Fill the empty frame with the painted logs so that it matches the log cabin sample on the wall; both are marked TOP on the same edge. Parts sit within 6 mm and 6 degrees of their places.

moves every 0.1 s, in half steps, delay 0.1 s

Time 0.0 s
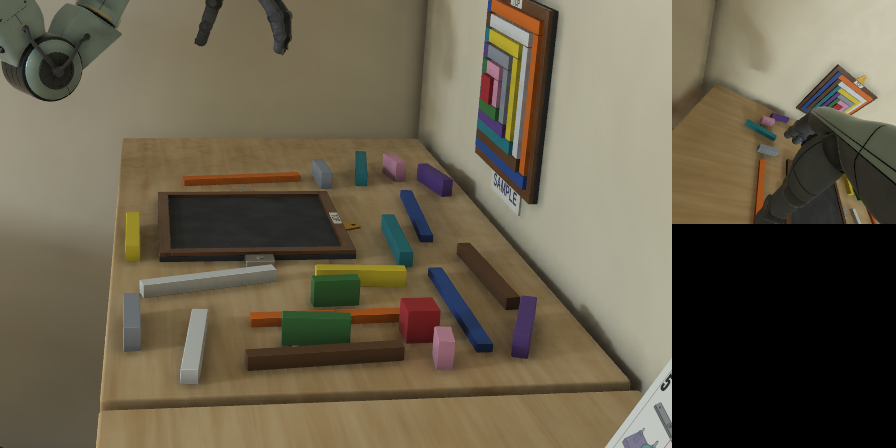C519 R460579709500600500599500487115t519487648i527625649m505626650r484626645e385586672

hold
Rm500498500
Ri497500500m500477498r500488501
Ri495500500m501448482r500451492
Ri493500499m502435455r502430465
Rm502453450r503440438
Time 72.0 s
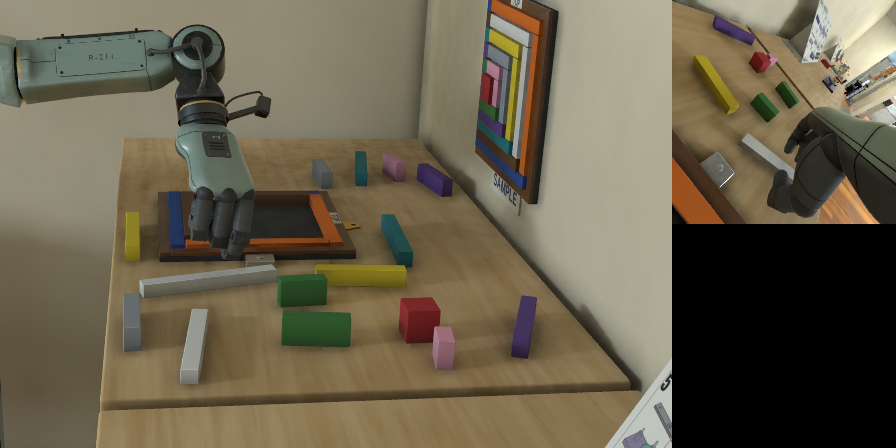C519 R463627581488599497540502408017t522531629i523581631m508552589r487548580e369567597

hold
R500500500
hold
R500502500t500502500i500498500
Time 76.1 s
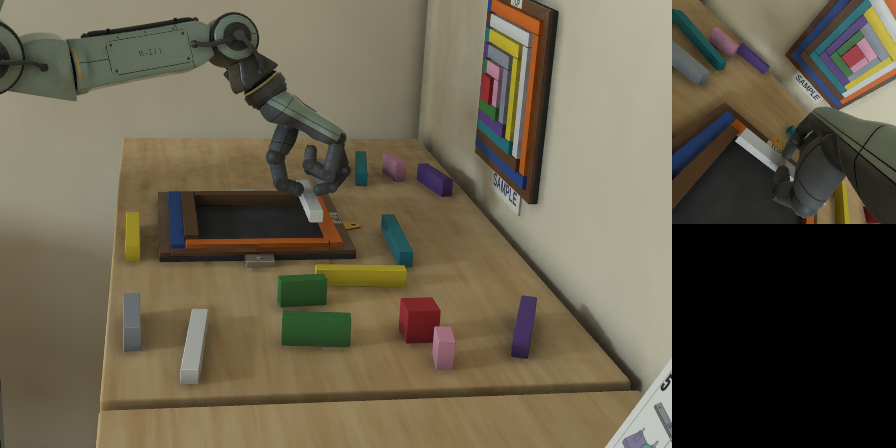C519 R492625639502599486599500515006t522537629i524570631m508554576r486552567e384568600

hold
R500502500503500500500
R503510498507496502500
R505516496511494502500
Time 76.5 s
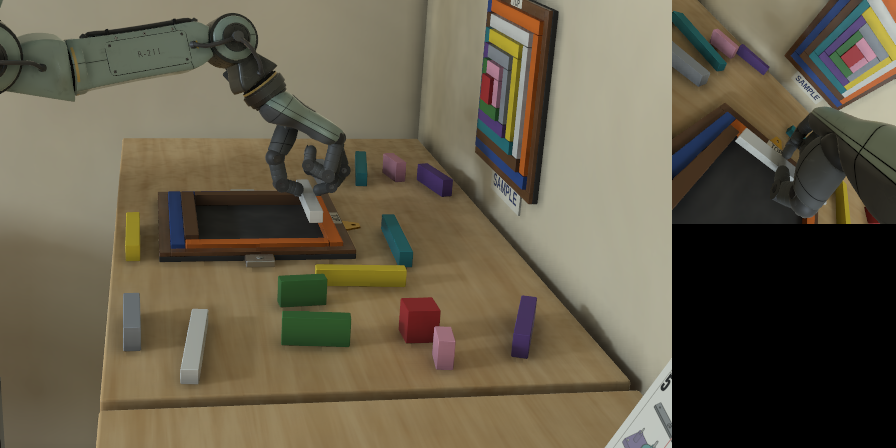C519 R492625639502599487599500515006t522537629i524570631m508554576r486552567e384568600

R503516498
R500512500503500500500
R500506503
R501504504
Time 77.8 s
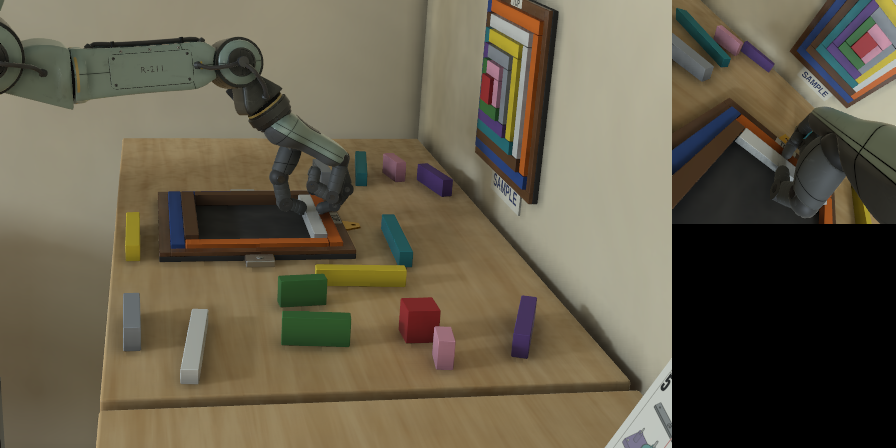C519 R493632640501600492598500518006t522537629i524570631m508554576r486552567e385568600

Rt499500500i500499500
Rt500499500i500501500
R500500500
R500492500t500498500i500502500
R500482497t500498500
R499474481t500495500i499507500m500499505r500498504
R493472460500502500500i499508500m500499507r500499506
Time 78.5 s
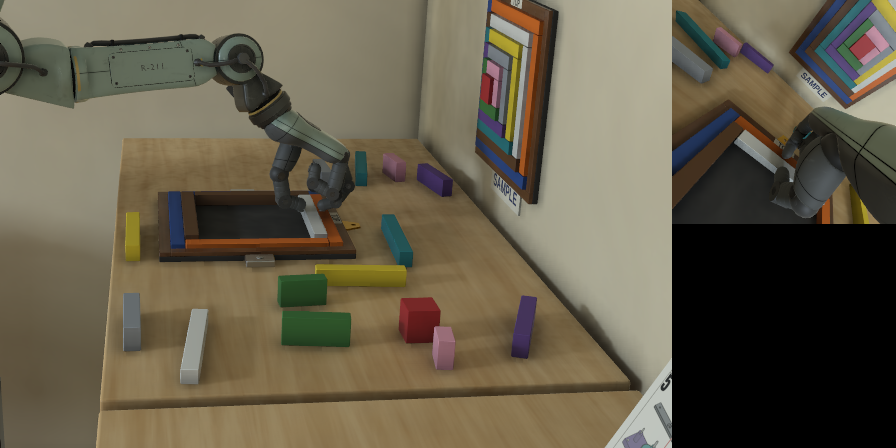C519 R493630640501600492598500518009t522535629i524572631m508554576r486552567e385568600

R489478431t500499500m500500507r500499506
R486486406503502500500t500502500m500500507r500499506
R481494393503504500500m499500506r500498505
R480498388501506502500m499499505r500498505
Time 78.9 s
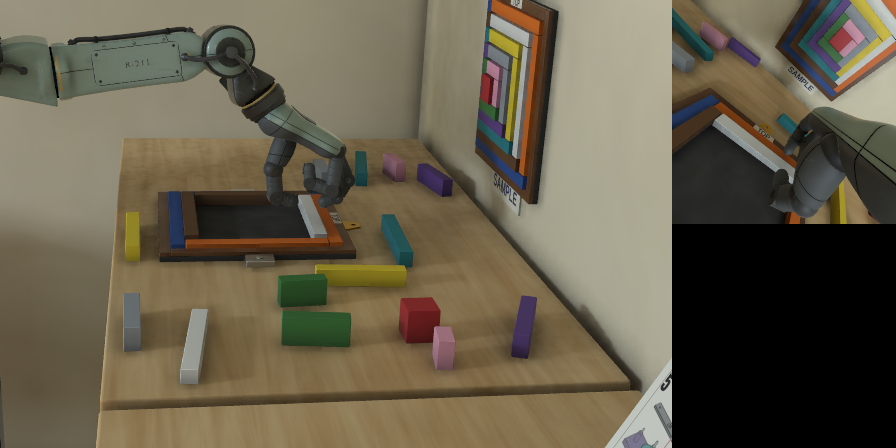C519 R491625625501600494599500516015t522532629i523579631m508553584r487550574e378568598

R481498390m500499503
R479498394500504500500
R476500396500504500500r500500501
R474502397500504500500
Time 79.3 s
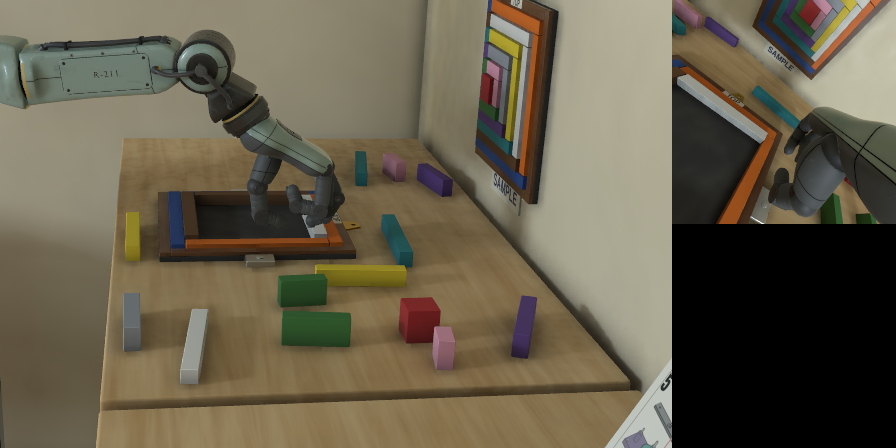C519 R488625604501600495599500514014t522533629i523580631m508552589r487548579e371568600

R474500397500504500500
R472500397501504502500
R470500398
R464502397498504501500
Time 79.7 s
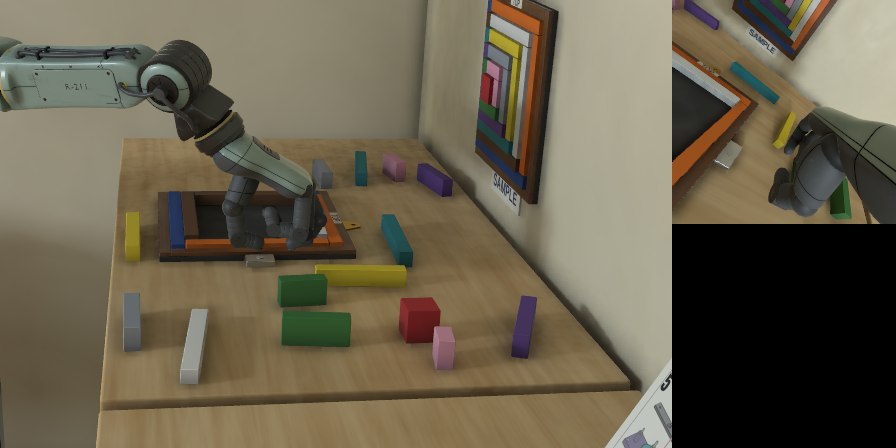C519 R482625581501600497599499511013t522534629i523580631m508552589r487548580e371568603

R462500397500504503500
R460502395500504503500
R458504392501504502500
R458506399501504502500
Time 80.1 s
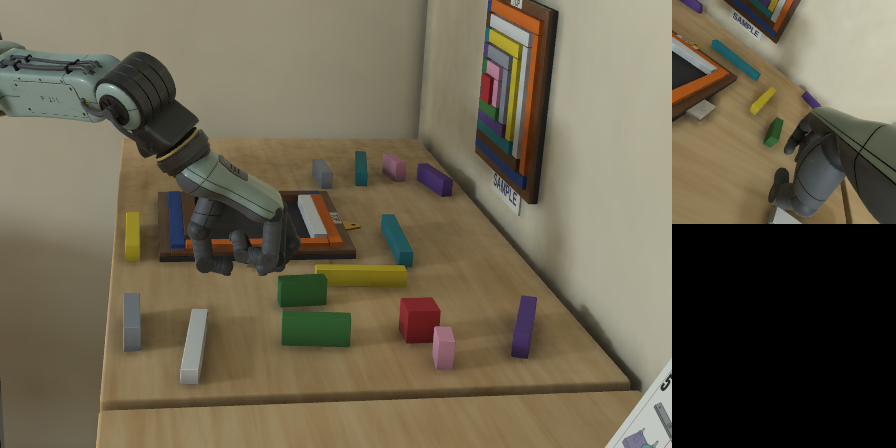C519 R473625555501600499600499508013t522534629i523580631m508552589r487548580e376568604

R461508410500504503500
R469512431
R480514453500502503500
R488512474
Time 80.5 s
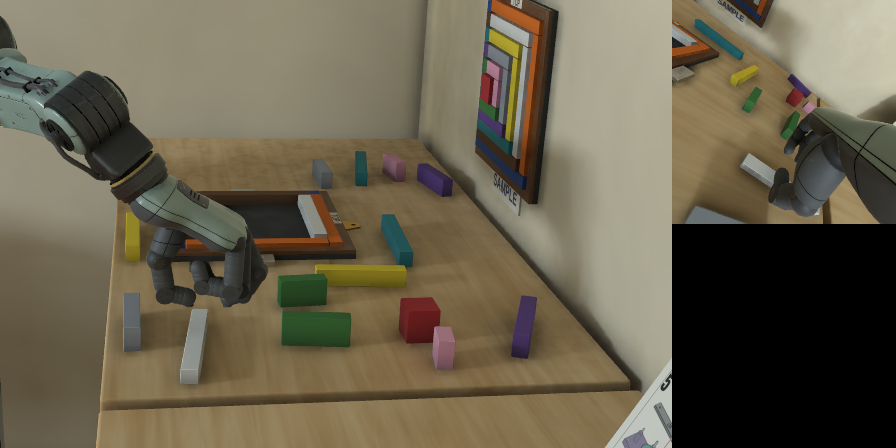C519 R465626537501600500600499506013t522534629i523580631m508552589r487548580e383568598

hold
hold
hold
R501514502
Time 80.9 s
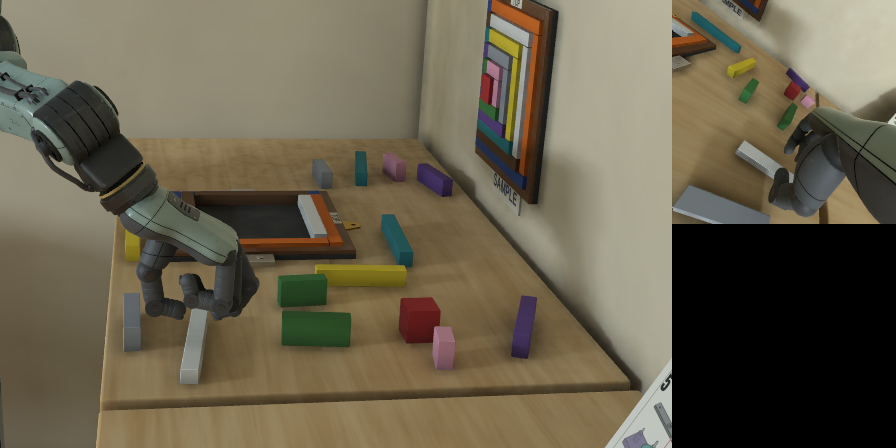C519 R463628532500600500600500505013t522534629i523580631m508552589r487548580e384568596

R503526500
R501526502
R500520500
R500512500
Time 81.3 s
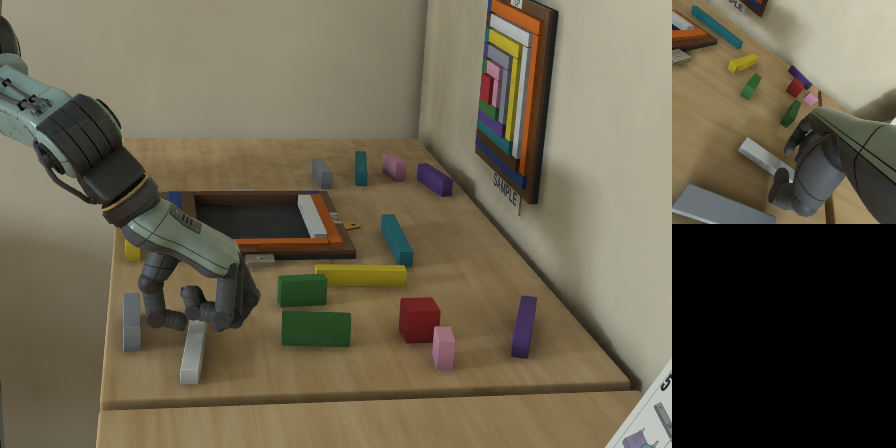C519 R463632532500600500600500505013t522534629i523580631m508552589r487548580e384568596

R500506500
hold
hold
R500500500
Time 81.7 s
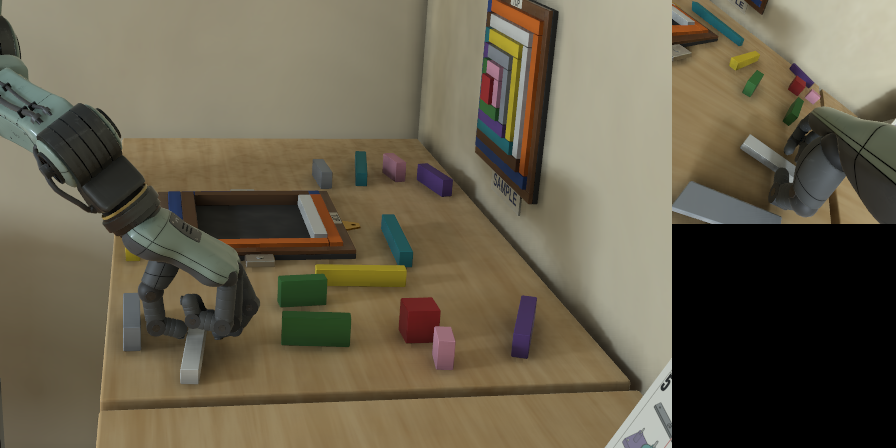C519 R463634532500600500600500505013t522534629i523580631m508552589r487548580e384568596

hold
Rt500501500i500498500
Rt500505500i500494500
Ri501494500
Ri501494500
Ri501494500
Ri500494500
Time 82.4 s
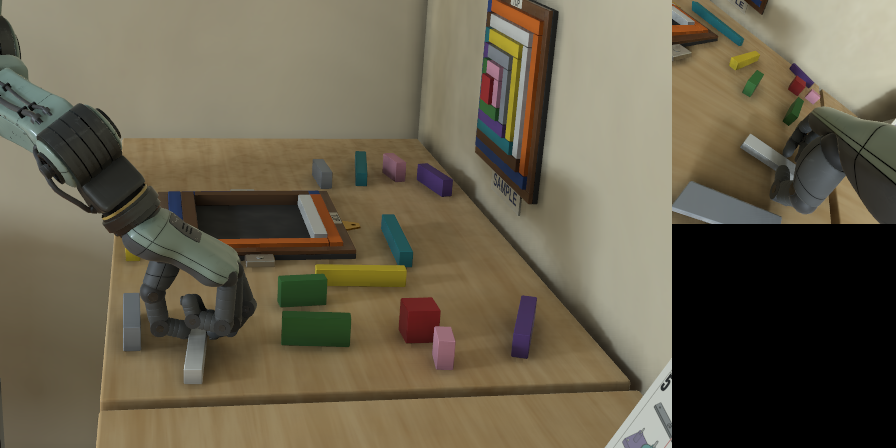C519 R463634533500600500600500505006t522538629i524574631m508552589r487548580e384568596

Rt500497499i500499499
Rt501501498i501497497m500500499r500500498
Rm500500496r500500496
Rt500504499i500496499
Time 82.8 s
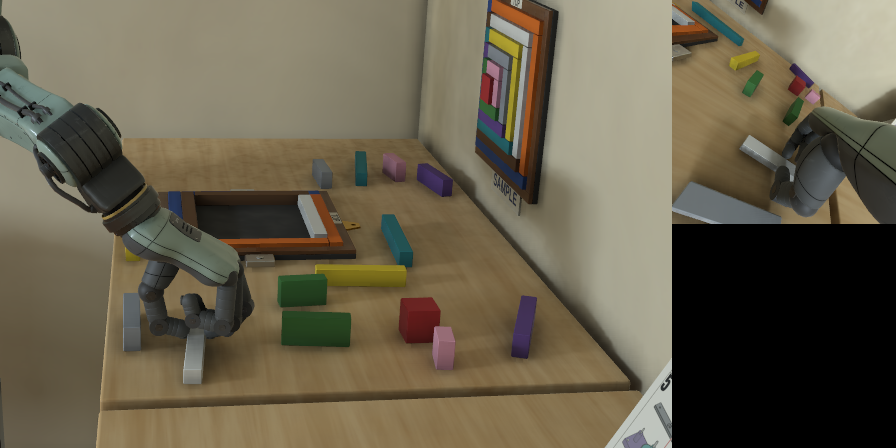C519 R463634533500600500600500505006t522536628i524570630m508552589r487548579e384568596

Rt500504499i500495499m500500496r500500496
R500492500t500505499i501494498m500500496r500500497
R500482500t500506498i501493497m500500496r500500497
R504466505500504500500t501508497i502492496m500500496r500501497
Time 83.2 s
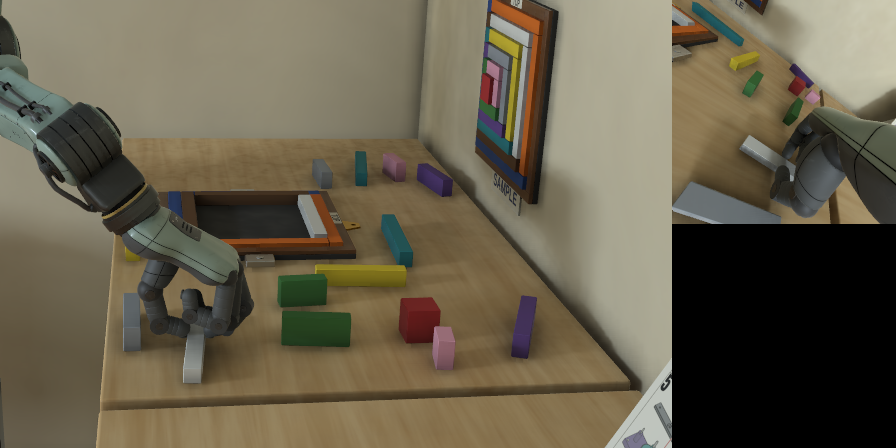C519 R463634533500600500600500505005t522537629i524570631m508552584r487548574e384568596

R509452516501510502500
R522456536501522502500m500500496r500501497
R533466555498534501500
R533478562497538500500m500501497r500501497
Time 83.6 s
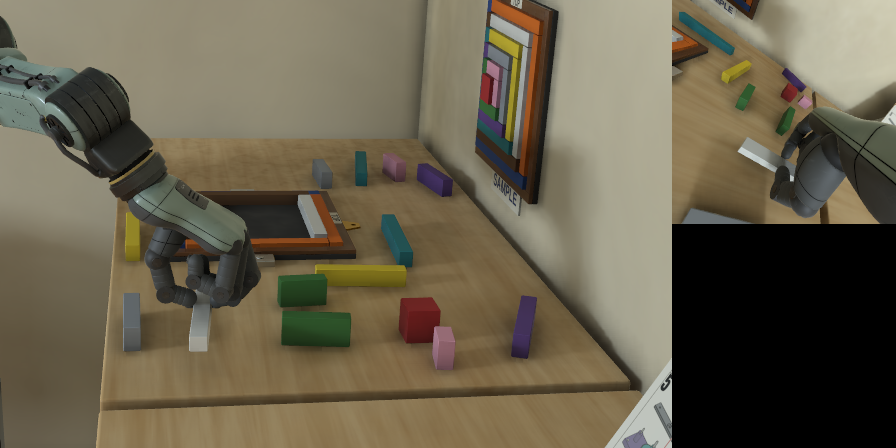C519 R466625536499600500600501496005t522537629i525570631m508552579r487550571e382568599

R531488559499536498500
R530494558500534500500
R528496559500532500500m500501499r500501499
R524498559499530498500
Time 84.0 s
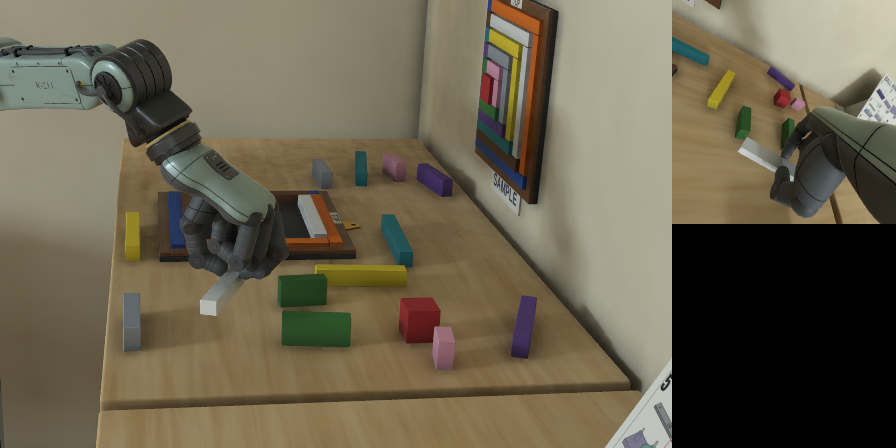C519 R473621550498600499595501468006t522537629i525569631m508553576r487550568e373568605

R520498562500530497500
R519498563502530499500
R517500564500530500500
R516500565500530500500
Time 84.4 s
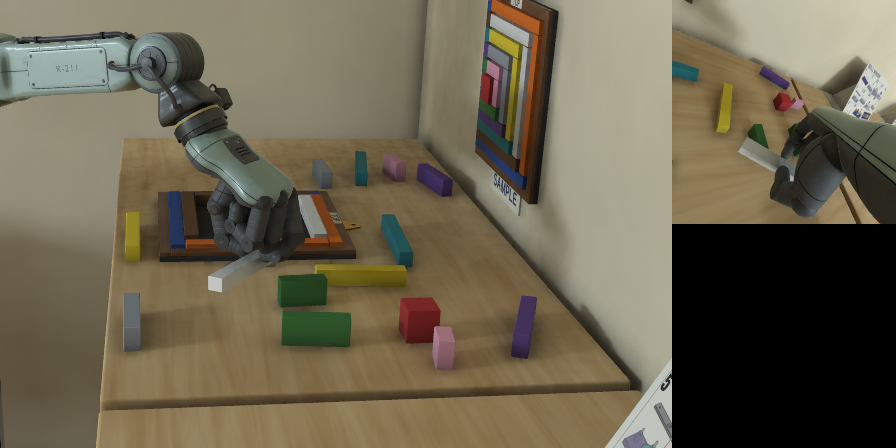C519 R477621564498600499585501447006t522537629i525569631m508554576r487551568e369567603

R514500567502532499500
R509500570502532499500
R504500574501534502500
R502500578501536502500
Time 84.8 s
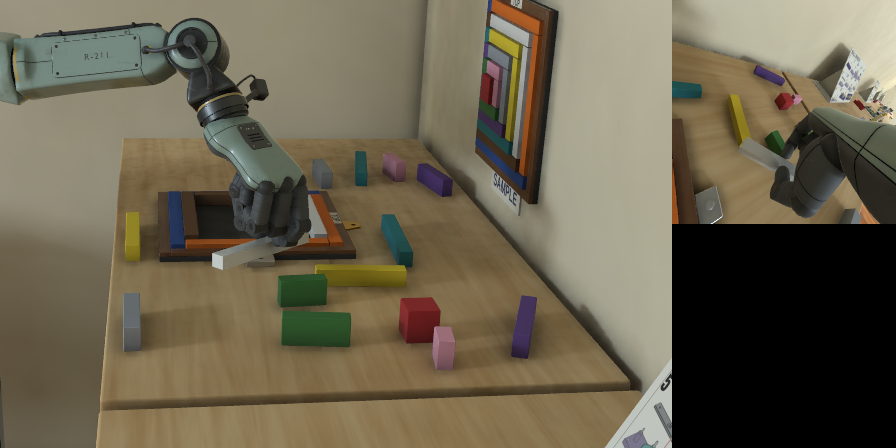C519 R480621576499600498572500430006t522537629i525569631m508554576r487551568e370568599

R499502583501538502500
R493504589502540503500
R489504590502542503500
R487506587502542503500
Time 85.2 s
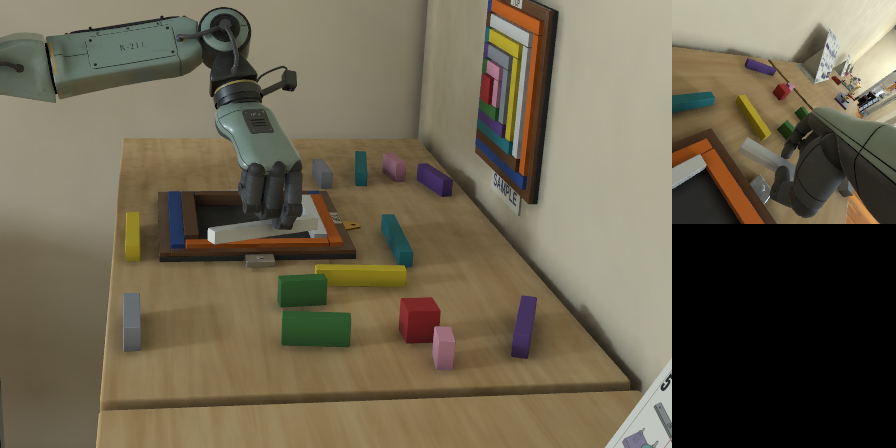C519 R479621597498600498546499411006t522537629i525569631m508554576r487551568e380568598

R487510574502538503500
R489514553502528503500
R494514532504516505500
R497508512504508505500
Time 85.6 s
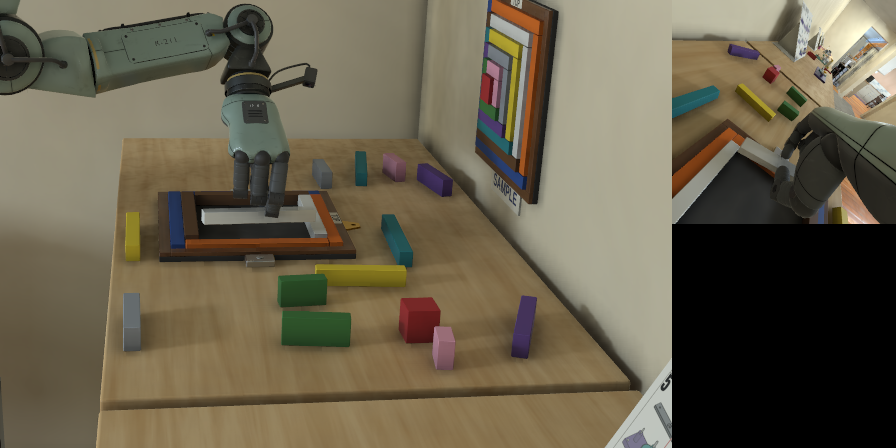C519 R477623612498600498521499402006t522537629i525569631m508554576r487551568e391568603

hold
R500500500
hold
R498500501502500499500
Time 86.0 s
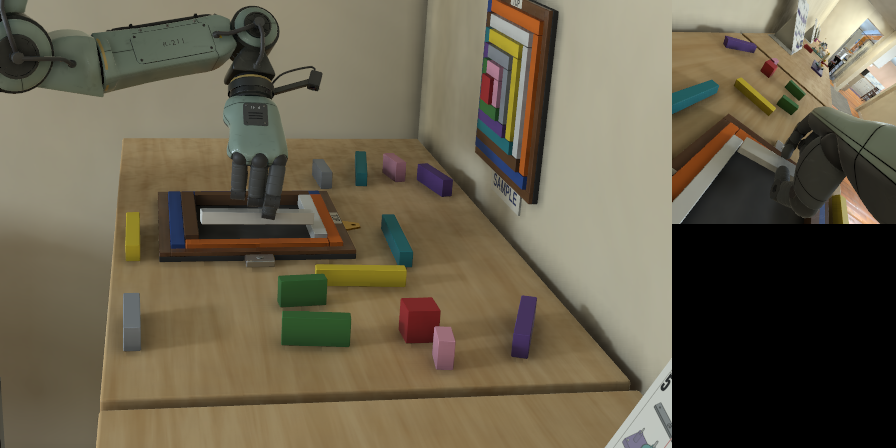C519 R476624615496600500516500401006t522537629i525569631m508554576r487551568e392568605

R497502500502500493500
R493504498506502488500t502509496i500493497
R493504498508504487500
R496504498505502489500
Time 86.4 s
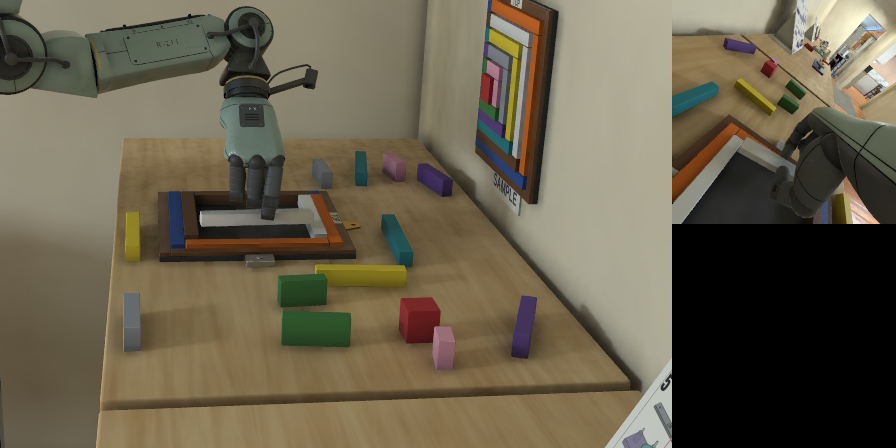C519 R475625615501600502515502401006t522537629i525569631m508554576r487551568e390568603

R497506500
R500510500
R500512500
R500510500502500499500
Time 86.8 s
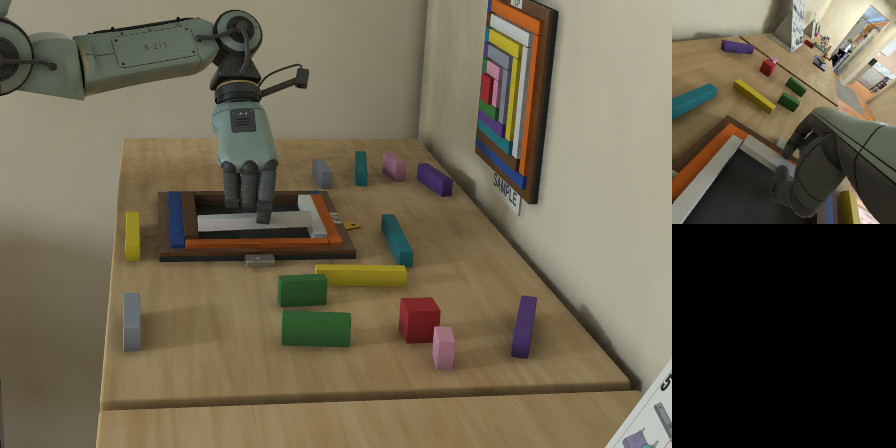C519 R475626615506600504514503401006t523537629i524570631m508554576r487551568e387568602

R502506499
R506504498
R503504498499500496500
R500508497501500494500
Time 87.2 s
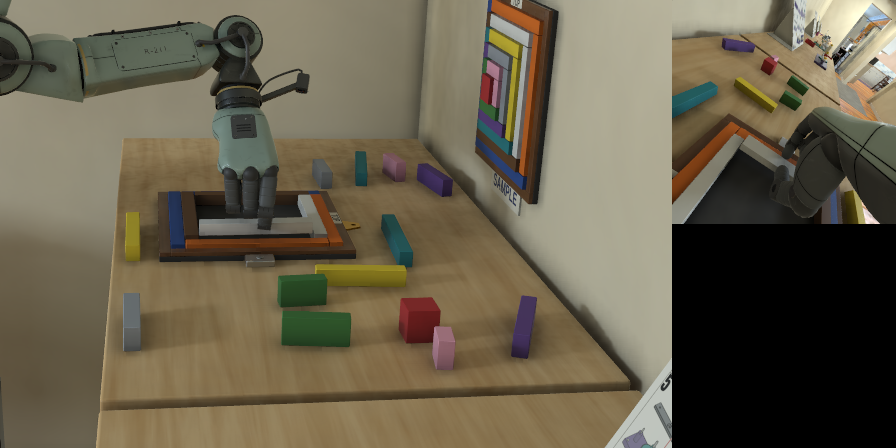C519 R475628614506600505514504401006t523537629i524570631m508554576r487551568e387568602

R498514497
R498516497
R498514497499500498500
R499510498
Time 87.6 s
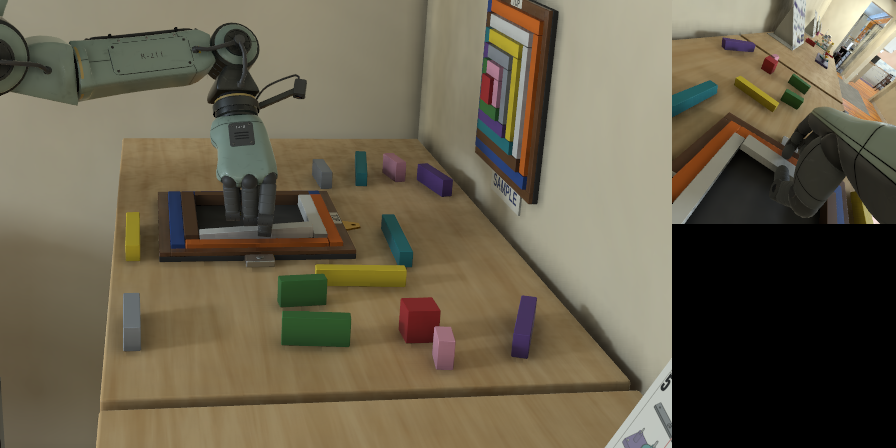C519 R475631614509599505515504401006t523537629i524570632m508554576r487551568e386568601

R500504500
hold
hold
R502502499t501505498i501496498
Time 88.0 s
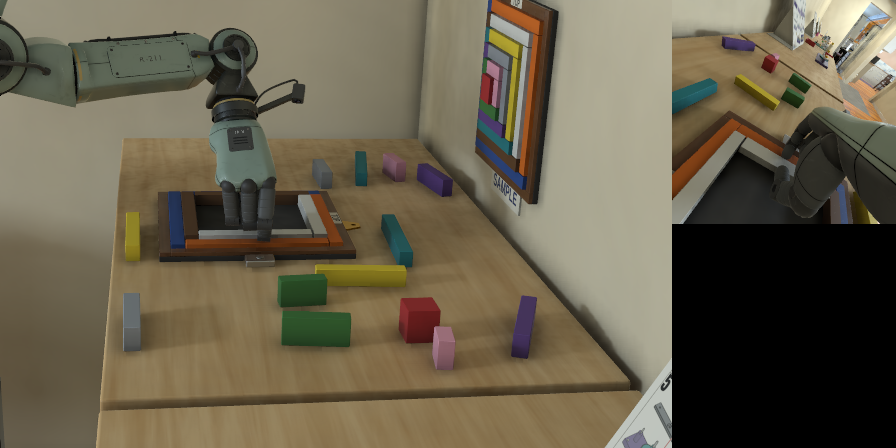C519 R475632614509599505515503401006t523537629i524570631m508554576r487551568e385568601

R500504497t500501500i500499500
R499502498t500499500i500501500
R499498498
R500490500t500499500i500502500
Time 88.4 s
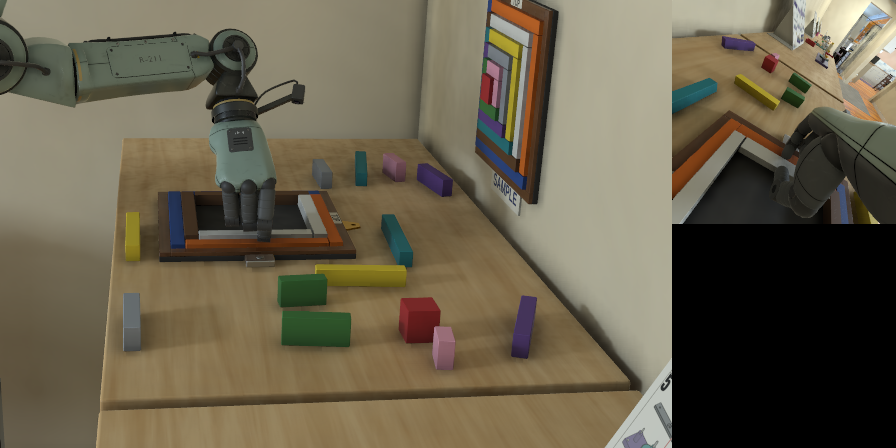C519 R475632614510599505515503401007t523536630i524569631m508554576r487551568e385568601

R503482500t500498500i500502500
R511478502500492500500t500496500i499505500m500500501r500500501
R520478503500482503500t500494499i499510499m500499506r500498506
R532484506500472503500t500494499i499510499m500498509r500499506
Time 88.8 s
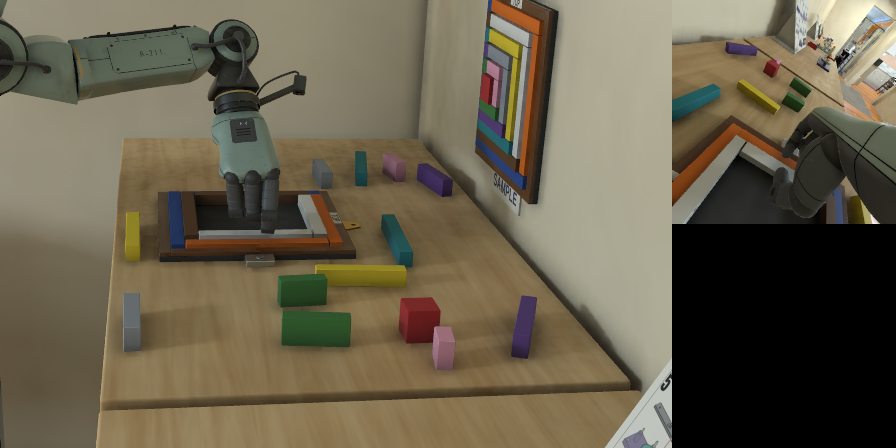C519 R476629614509599505517503402011t523534629i524572631m508554576r486551568e385568601

R541490509498462501500t499497500m500498509r500499506
R549494509498456501500t500501500m500500507r500499506
R551494509498454501500t500502500m500500505r500499505
R553496511498454501500t500502500r500499504
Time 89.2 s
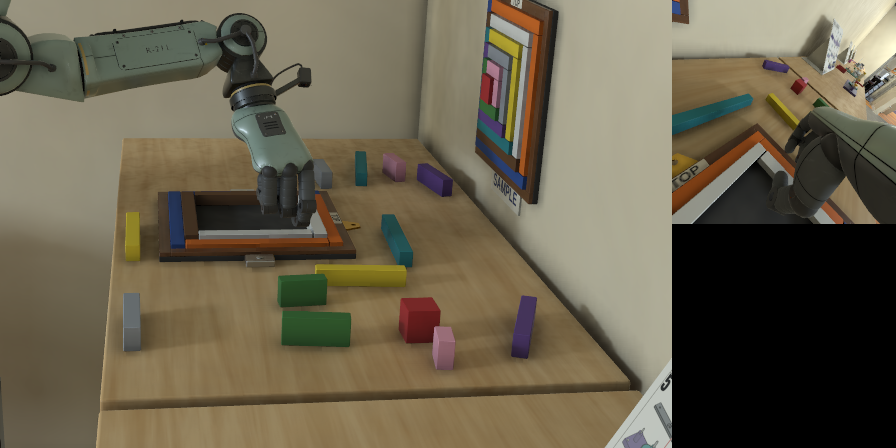C519 R486626616505600506547503412019t522529629i523582630m508552587r487549577e387568601

R553498511497452500500i500499500
R553498511497452500500
R553498511499452498500
R554500513499452498500
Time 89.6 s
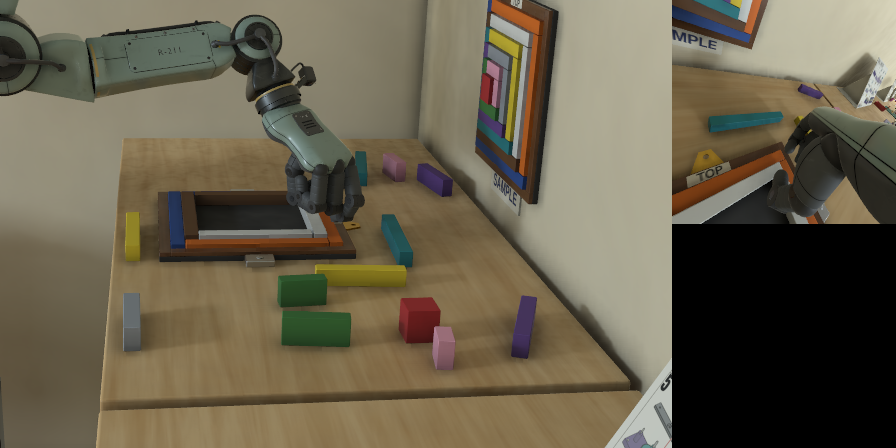C519 R496626618501600505572503431017t522531629i523582630m508552589r487548579e390568602

R551502512497452500500
R553500511497452500500
R553500511499452498500
R553500511498452497500
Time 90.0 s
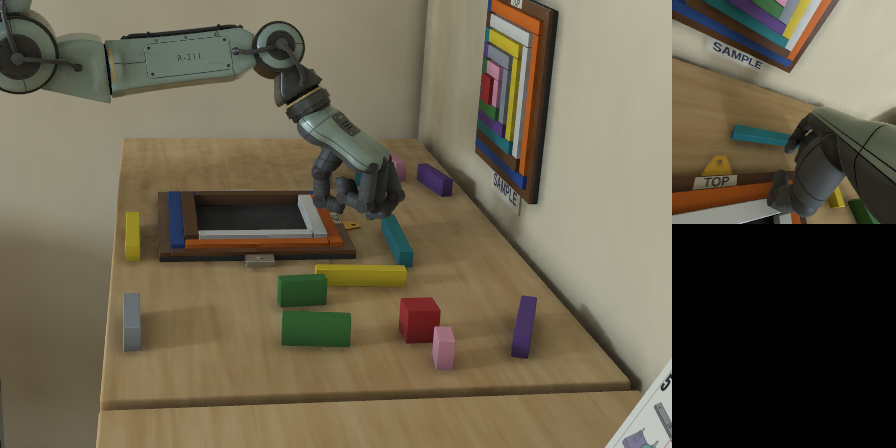C519 R509626621499600503594502466017t522531629i523581630m508552589r487548579e396567603

R550502511498454497500
R545502511499458498500
R540504510499464498500
R530504508499472498500
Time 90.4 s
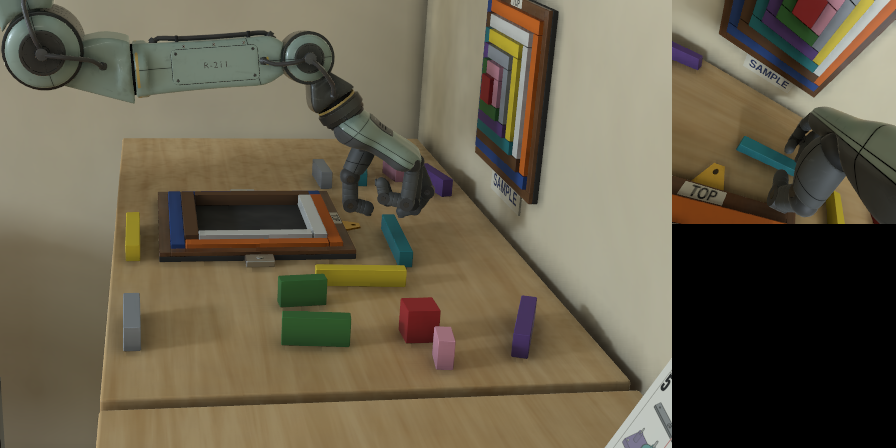C519 R520626623499600500600501499017t522531629i523581630m508552589r487548579e405566603

R520504503502480499500
R510502500502490499500
hold
hold
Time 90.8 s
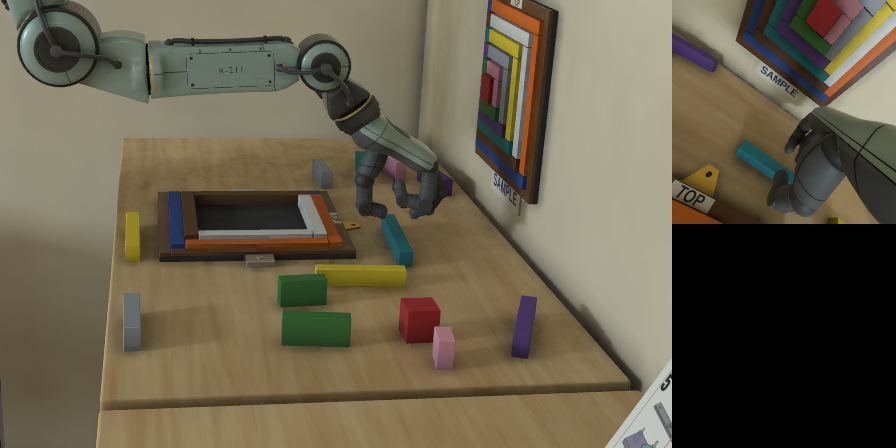C519 R524627624500600500599500512017t522531629i523581630m508552589r487548579e410564603

R498500501
hold
hold
R498500501
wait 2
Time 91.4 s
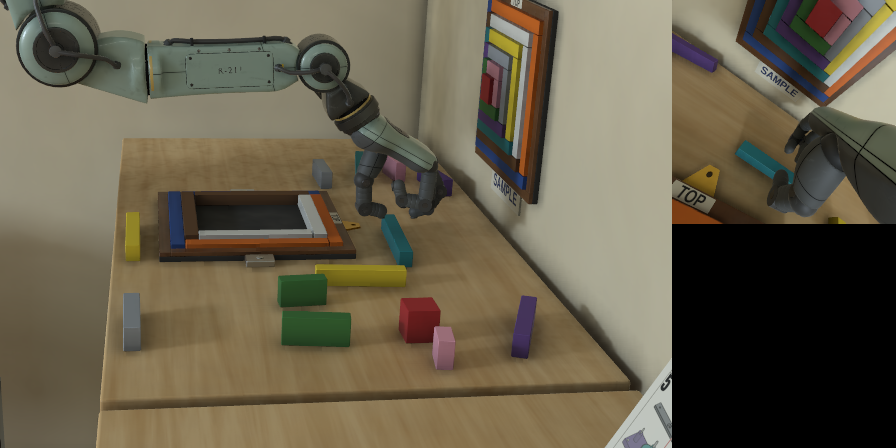C519 R524627624500600500599500512017t522531629i523581630m508552589r487548579e410564603

hold
R503512500t500503500i500497500
R504524502t500504500i501495500
R501524502t500504500
R500518500t500503500i501495500
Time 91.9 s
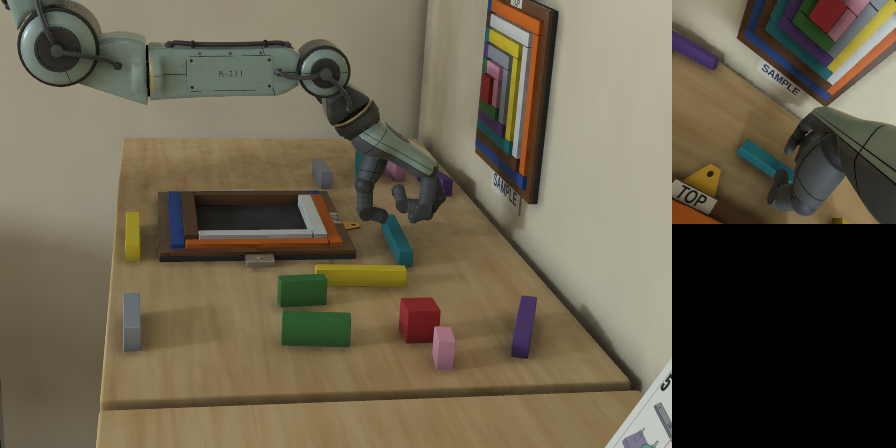C519 R524630624500600500599500512014t522533629i523579630m508552589r487548579e410564603

R500512500t500502500i500495500
R500508500t500502499i500495500
Rt499503499i500495500
Rt500503500i501495500
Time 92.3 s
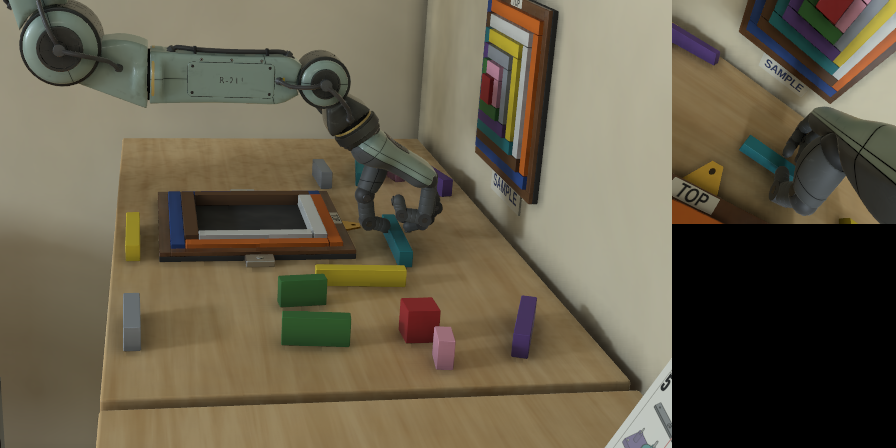C519 R524633624500600500599500512007t523536629i524573630m508552589r487548579e411564603

Rt500503500i501495500
Rt500500499i500499499
Rt500503498i500497497m500500498r500500498
Rt501506497i501495496m500500496r500500496
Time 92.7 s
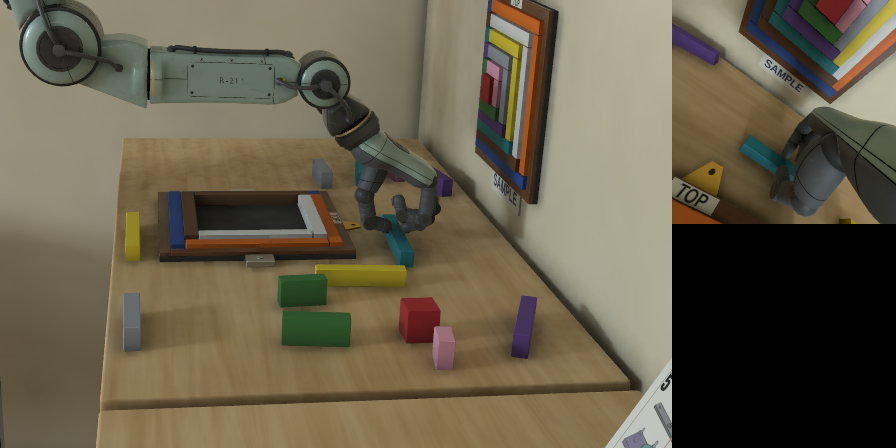C519 R524633624500600500599500512005t522537629i524570631m508552589r487548579e411564603

hold
Rt501507497i501493497m500500496r500500496
Rm500500496r500500497
Rm500500496r500500497
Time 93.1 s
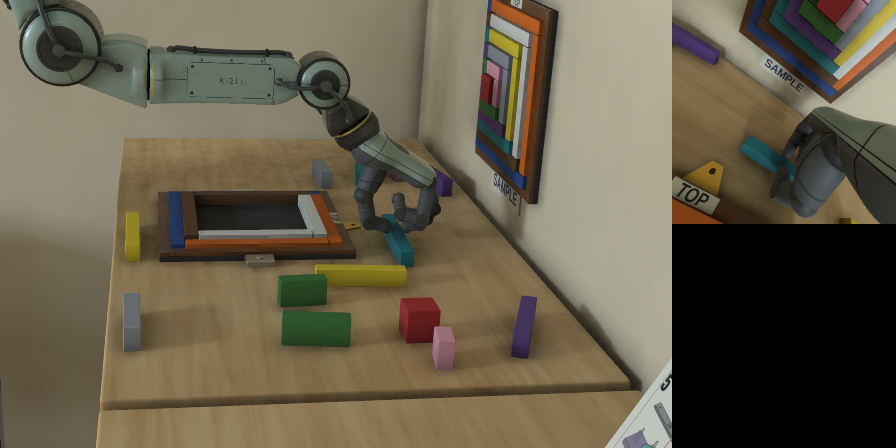C519 R524633624500600500599500512005t522537629i524570630m508552585r487549575e411564603

R500492500m500500496r500501497
R497482500
R487468502m500500496r500501497
R470458507
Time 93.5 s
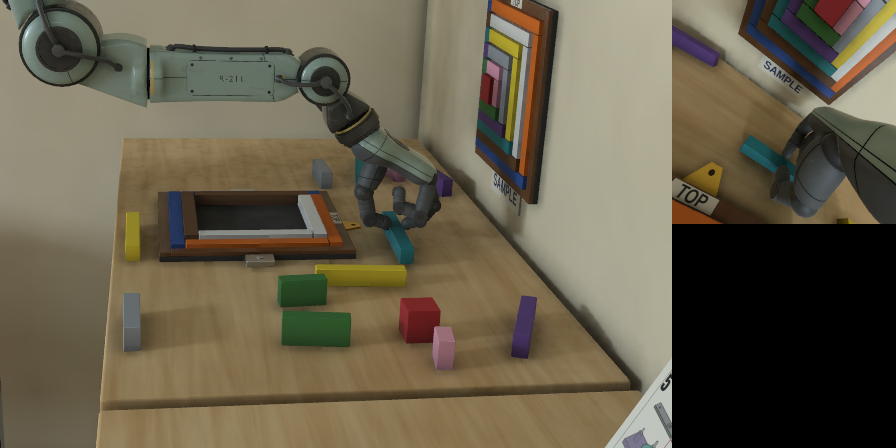C519 R524631625500600500599500512005t522537629i524570631m508552580r487549571e410564603

R442460515497498500500m500501497r500501497
R413468524
R391482528
R381494527498498501500m500501499r500501499
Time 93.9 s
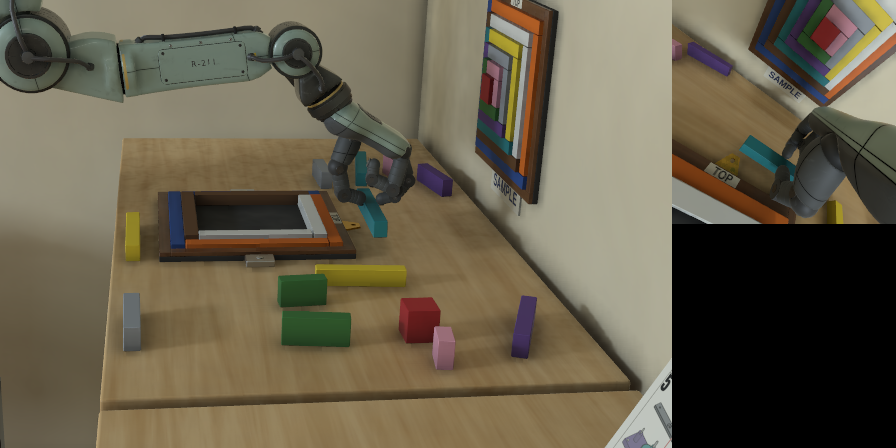C519 R512622627501600499599499512006t522537629i524570631m508553576r487550568e398567602

R377500525
R376502524
R375504519500498503500
R377504515
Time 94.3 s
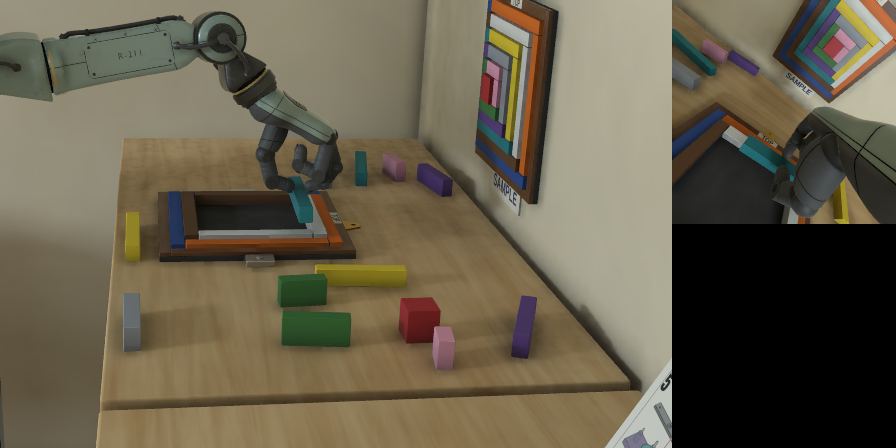C519 R485621633501600498599499513006t522537629i524570631m508554575r487551567e374568596

R388504513498498501500
R403504509
R428506506
R452506503
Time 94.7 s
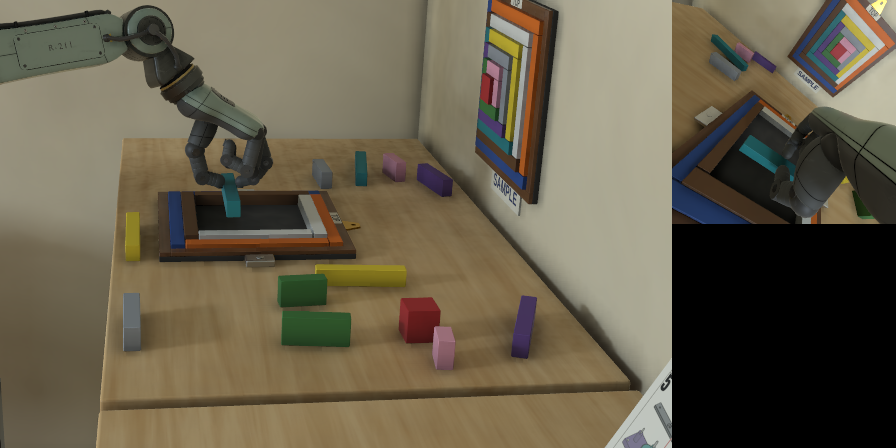C519 R460622635502600496599499514006t522537629i524570631m508554575r487551567e357564584

R476504501
R491502501501498502500
hold
hold
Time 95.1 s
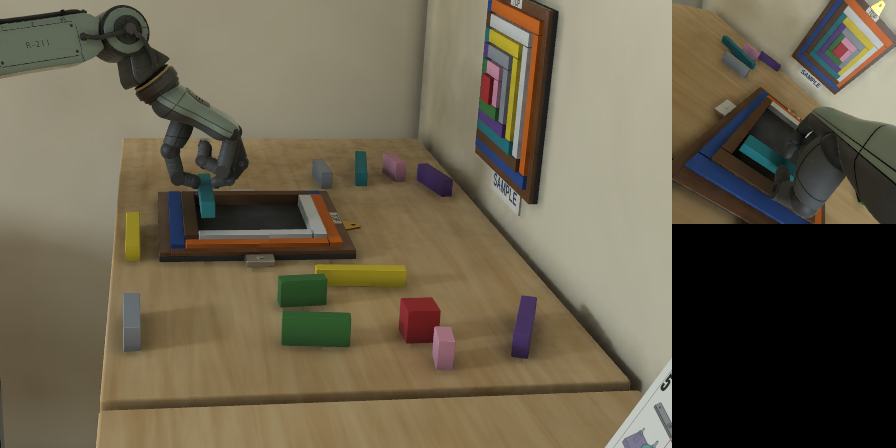C519 R454623636501600497599499515006t522537629i524570631m508554575r487551567e353562579

hold
hold
R502500499
hold
hold
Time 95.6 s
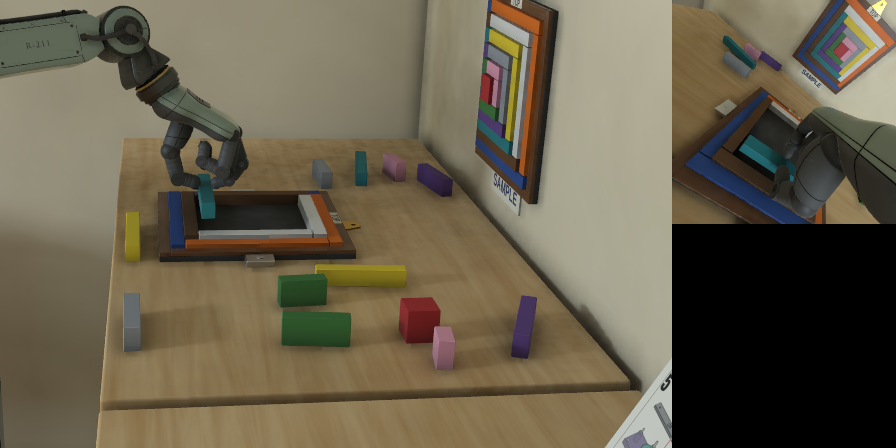C519 R454623636501600497599500515006t522537629i524570631m508554575r487551567e353562579

hold
R498508501500500503500
R498518501499500506500
R500518500499500506500
R501512502
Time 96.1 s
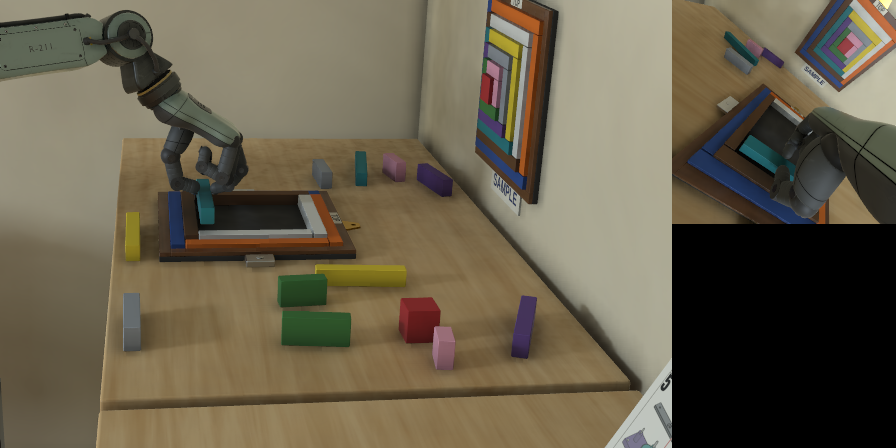C519 R454625636498600497599503515006t522537629i524570631m508554575r487551567e354563580

R500506503
R496502505502500499500
R497504502504500499500
R497508500506500501500
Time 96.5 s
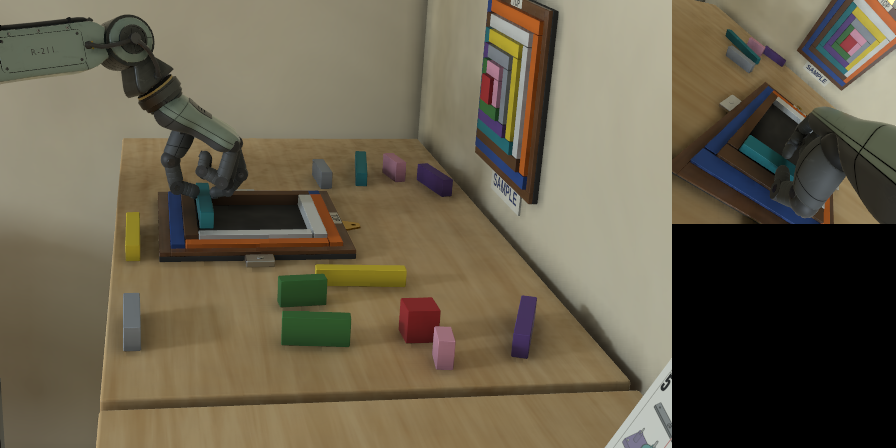C519 R453627636498600497599503515006t522537629i524570631m508554575r487551567e355563580

R498512497
R496516498503500500500
R499516498
R499512498
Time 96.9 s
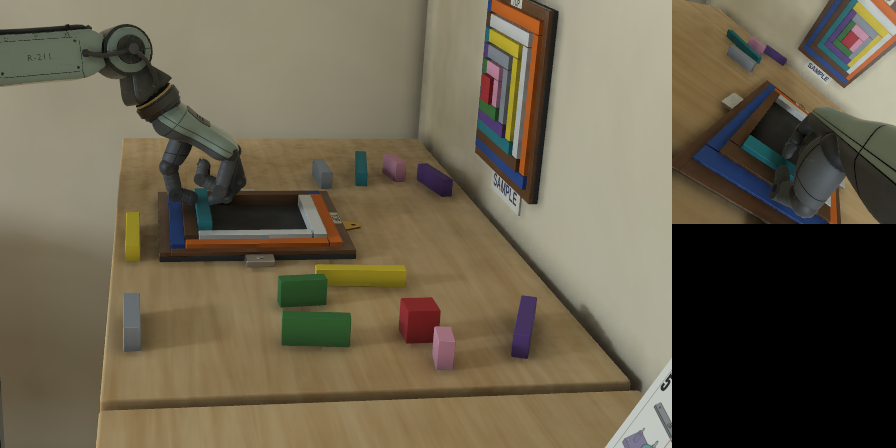C519 R453630636497600500599503515006t522537629i524570631m508554575r487551567e353563581

R499506498
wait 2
Rt500504499i500497499
R497502500t500499500i500499500
Ri500501500
R499500498
R500490500t500498500i500502500
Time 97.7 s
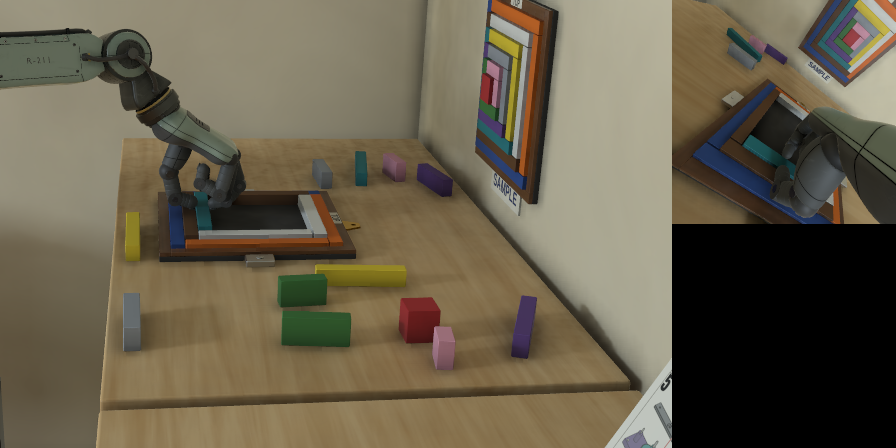C519 R453631636497600500599503515007t522537629i524571631m508554575r487551567e353562581

R502480503t500498500
R512472516t500495500i499506500m500499503r500499502
R525470534500502500500t500496500i499507500m500499507r500499506
R544472560t500499500m500500508r500499506
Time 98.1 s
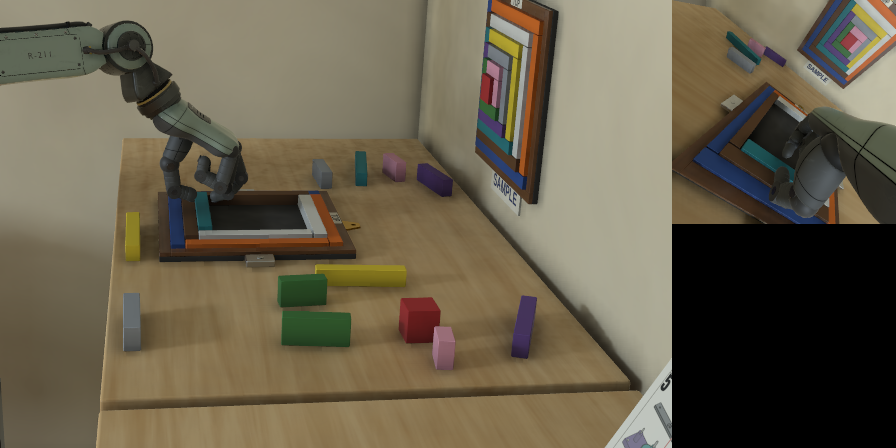C519 R453627637497600500599503515010t522534629i524574631m508554576r487551568e354563581

R558478579500504500500m500500507r500499507
R569482594499506498500m500500507r500499506
R574484602499506498500r500499505
R576486603500504500500m499500504r500499503
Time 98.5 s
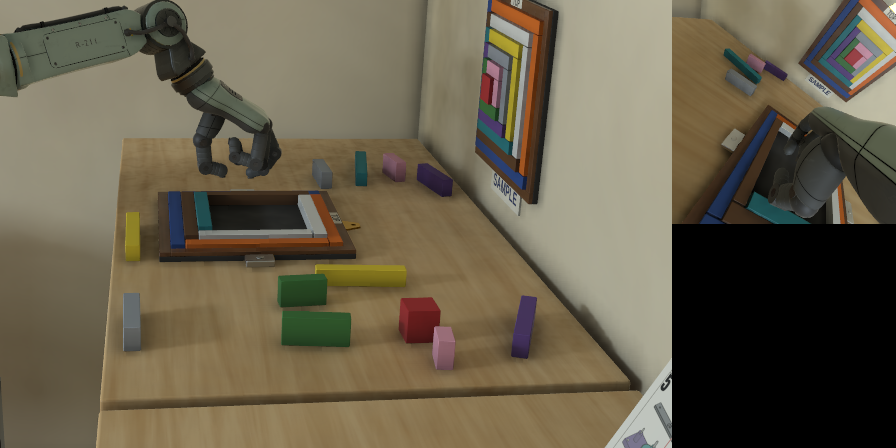C519 R463622651498600500599502513014t522533629i523579631m508553585r487550575e371567590

R574486602500504500500r500499502
R574486602502506499500m500500501
R574486602500506497500
R570486600500504497500
